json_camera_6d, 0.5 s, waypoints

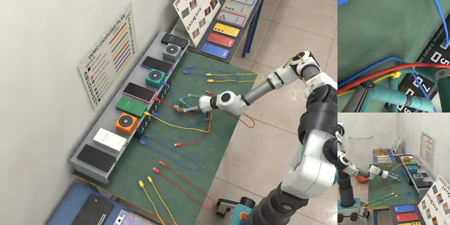R 52 -27 1672, -79 9 60, -53 -60 -61, 40, tips 0 53 154, 12 5 200, -12 5 200. Base. Camera 1385, -1 -55 -83
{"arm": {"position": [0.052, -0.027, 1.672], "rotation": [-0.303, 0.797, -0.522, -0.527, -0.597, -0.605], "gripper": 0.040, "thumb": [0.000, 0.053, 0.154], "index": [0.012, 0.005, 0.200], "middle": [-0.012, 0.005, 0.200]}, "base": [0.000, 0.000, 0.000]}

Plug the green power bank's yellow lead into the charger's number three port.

{"arm": {"position": [0.096, -0.037, 1.625], "rotation": [-0.307, 0.796, -0.522, -0.529, -0.599, -0.602], "gripper": 0.024, "thumb": [0.000, 0.053, 0.154], "index": [-0.001, -0.002, 0.196], "middle": [0.003, 0.001, 0.195]}, "base": [0.000, 0.000, 0.000]}
